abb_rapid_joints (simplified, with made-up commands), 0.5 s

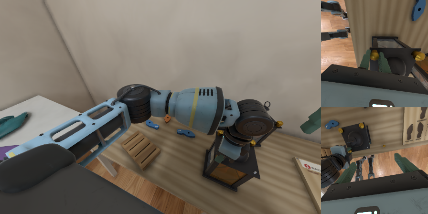R joints -3 141 39 105 134 -81 40, 438 -268 405, 0 0 -100, 0 -100 0, 110. L joints 109 -3 -87 83 86 -93 -18, 435 -99 188, 0 1 -100, 97 -25 0, 24. Torso joints 442. Base. Head 23 40. Camera 172 33 591, 70 30 -65, 39 -92 0
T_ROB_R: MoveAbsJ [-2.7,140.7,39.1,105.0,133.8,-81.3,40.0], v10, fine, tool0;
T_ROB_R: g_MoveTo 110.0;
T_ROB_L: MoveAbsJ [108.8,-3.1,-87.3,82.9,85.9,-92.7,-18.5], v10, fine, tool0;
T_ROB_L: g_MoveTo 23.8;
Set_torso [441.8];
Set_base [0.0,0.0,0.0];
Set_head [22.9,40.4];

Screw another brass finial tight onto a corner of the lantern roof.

T_ROB_R: MoveAbsJ [-3.0,140.7,39.0,105.0,133.7,-81.2,40.0], v10, fine, tool0;
T_ROB_L: MoveAbsJ [109.2,-3.1,-88.1,83.0,86.4,-91.9,-54.4], v10, fine, tool0;
T_ROB_L: g_MoveTo 0.0;
Set_torso [442.7];
Set_base [0.0,-0.2,0.0];
